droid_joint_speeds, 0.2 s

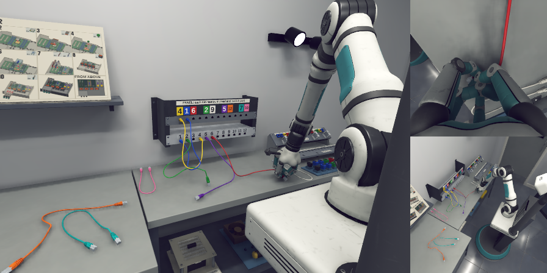R joints 32 34 115 28 24 16, 521 -234 874, 25 7 -97, 28 -96 0, 8, tips 0 -2 134, -14 4 115, 7 14 138, -8 17 140, 21 8 89. Torso joints 703. Base. Camera -144 447 1308, 87 -40 -27, -41 -91 2

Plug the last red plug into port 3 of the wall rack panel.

[0.00, 0.00, 0.00, 0.00, 0.00, 0.00, 1.00, 0.000, 0.021, -0.013, 0.000, 0.000, 0.000, 0.001, -0.006, -0.001, -0.004, -0.007, -0.002, 0.000, 0.000, 0.000, 0.000, 0.000, 0.000, 0.00]
